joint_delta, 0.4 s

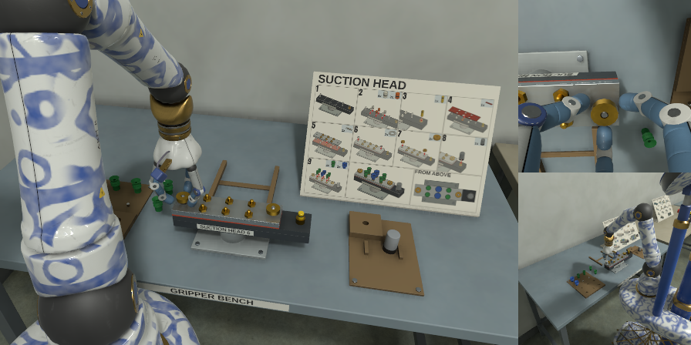R joints -13 11 -23 123 6 47 -62, 411 -47 952, 0 0 -100, 67 74 0, 37, tips 0 -26 147, 23 13 147, -23 13 147. Torso joints 516. Base. Camera -243 -196 1494, 81 -1 -59, 0 -100 1

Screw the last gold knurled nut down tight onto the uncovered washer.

R570497578498476500009499t500500500i500500500m500500500
